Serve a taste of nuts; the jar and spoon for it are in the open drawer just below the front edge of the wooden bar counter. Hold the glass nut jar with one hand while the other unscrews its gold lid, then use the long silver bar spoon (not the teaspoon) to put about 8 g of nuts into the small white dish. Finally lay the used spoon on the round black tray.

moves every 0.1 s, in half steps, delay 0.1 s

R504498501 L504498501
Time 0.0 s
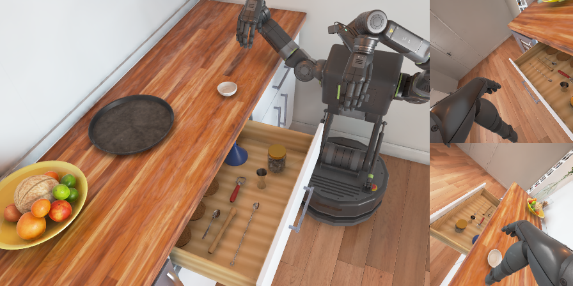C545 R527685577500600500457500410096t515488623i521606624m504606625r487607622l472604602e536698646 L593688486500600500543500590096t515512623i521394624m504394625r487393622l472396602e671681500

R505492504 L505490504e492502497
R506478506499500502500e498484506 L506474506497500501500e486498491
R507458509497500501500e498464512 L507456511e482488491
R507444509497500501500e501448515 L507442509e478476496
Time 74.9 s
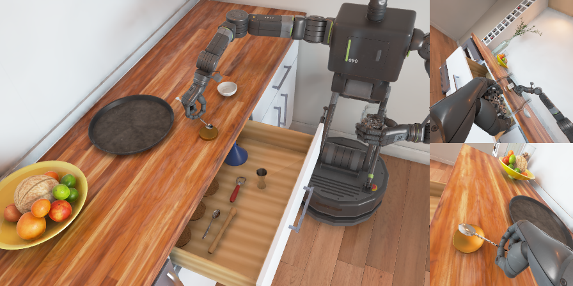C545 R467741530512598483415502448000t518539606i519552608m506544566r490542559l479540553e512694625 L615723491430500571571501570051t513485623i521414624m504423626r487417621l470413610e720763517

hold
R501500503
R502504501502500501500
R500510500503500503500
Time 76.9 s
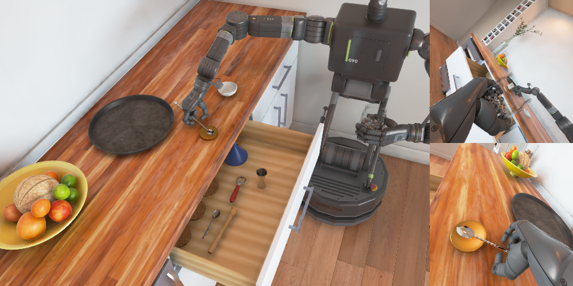C545 R466747530510599487415502448017t517524607i517569608m506544572r490540564l479540557e512695622 L615723491430500571571501570051t513485623i521414624m504423626r487417621l470413610e720763517

Rl500499501
R504492501
R504484501t500500499
R502472501l500500501
R502464501
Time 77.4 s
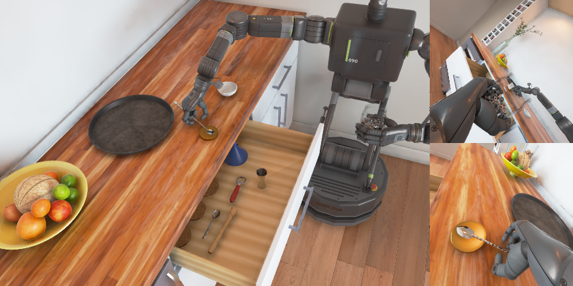C545 R466746530510599487415502448017t517524607i517570608m506544574r490540566l478539559e512695622 L615723491430500571571501570051t513485623i521414624m504423626r487417621l470413610e720763517

R502460501
R504460501
R504468501
R504478501
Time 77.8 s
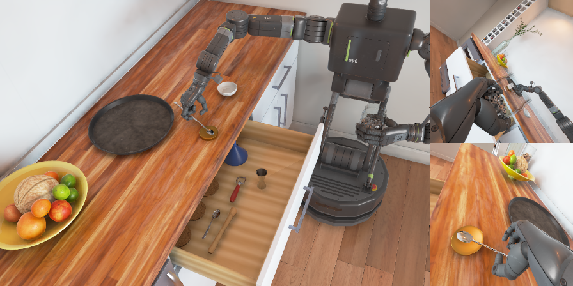C545 R466739530510599487414502448017t517524606i517570608m506544574r490540566l478540559e512694622 L615723491430500571571501570051t513485623i521414624m504423626r487417621l470413610e720763517

R504488501
hold
hold
R501496503
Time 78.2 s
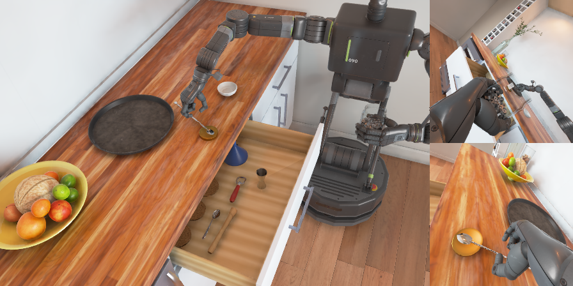C545 R466737529510599487415502448017t517524606i517570608m506544574r490540566l478540559e512693622 L615723491430500571571501570051t513485623i521414624m504423626r487417621l470413610e720763517

hold
Rt500499501i500501502m500500501
Rt501494509i499508510m499501512r500499505l501499501
Rt501482517i501521517m498509532r499500525l501497515
Rt501471515i502528513m498538546r497526550l499510539
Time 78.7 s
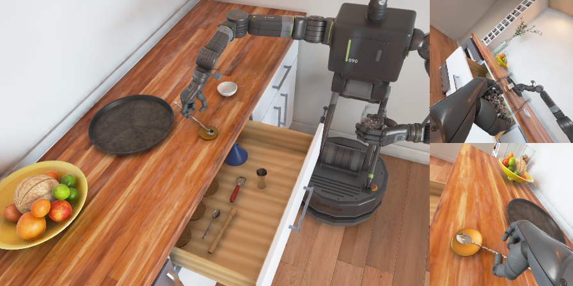C545 R466737530510599487415502448021t517522609i517573612m506543578r491540567l479539560e512693622 L615723491430500571571501570051t513485623i521414624m504423626r487417621l470413610e720763517

Rt498472507i504521505m498559536r496554549l494543546
R504496501i504510500m500543517r498563526l492565525
Rt498492499i503506499m500525501r500535506l492552502
Ri501504499m500511499r501517498l499523494
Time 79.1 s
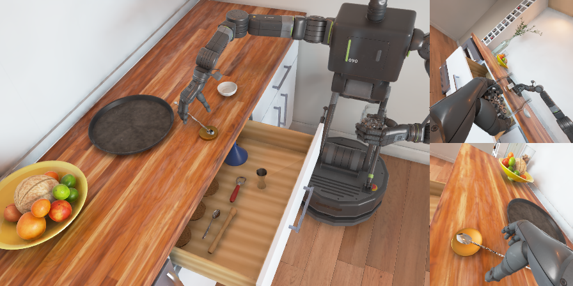C545 R466737530510599487415502448093t516490624i520602625m504596626r487588624l473579610e512693622 L615723491430500571571501570051t513485623i521414624m504423626r487417621l470413610e720763517

Rr500507498l501508496
R503494503497496501500t499506501i500492501m500492500r500498499l502495502
R503490505497488503500t499512501i500488501m500488500r500489499l501491504e504496508
R502484507497476503500t500515501i500488500m500488500r500488500l500493504
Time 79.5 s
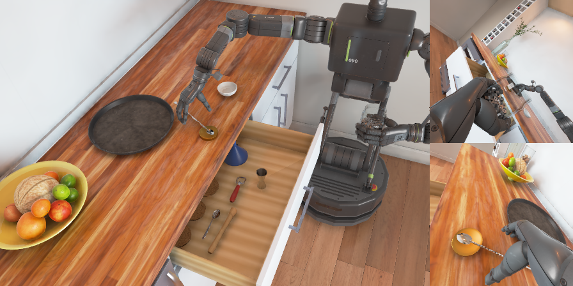C545 R466737530510599487415501447096t515489623i521603625m504603625r487604622l472602604e512693623 L615723491430500571571501570051t513485623i521414624m504423626r487417621l470413610e720763517

R501478509494468504500t500513500i500489500m500489500r500489500l500495502
R501482509494468504500t500512500i500488500m500488500r500488500l500492502
R500490506495478503500t500513500i500487500m500488500r500488500l500488502
R501494503497488501500t500512500i500488500m500488500r500488500l499490500
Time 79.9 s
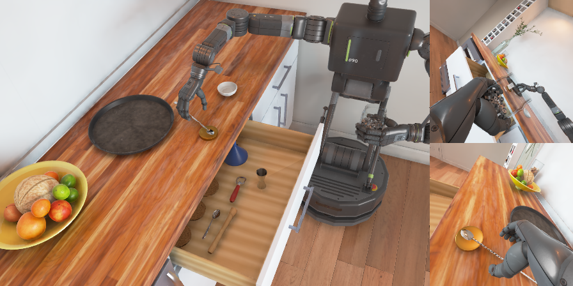C545 R466734531510598486426498433064t515507624i521586625m504586625r487587622l473589609e513693626 L615723491430500571571501570051t513485623i521414624m504423626r487417621l470413610e720763518

R504498501t500510500i500488500m500488500r500488500
R504500501t500509500i500488500m500488500r500488500l500493499
R503502503t500509500i500495500m500493500r500490500l500489500
R503502503t500508500i500495500m500495500r500495500l500490500
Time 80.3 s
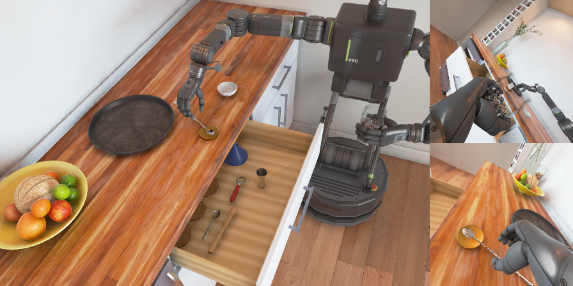C545 R466734531510598485430496429035t515521624i521570625m504571625r487571622l472577609e513694626 L615723491430500571571501570051t513485623i521414624m504423626r487417621l470413610e720763518

R504502501t500503500i500497500m500496500r500497500l500495500
R504502501i500499500m500499500l500498500
Rt500505499i500497499m500498499
R502500501t500502500i500499500m500499500
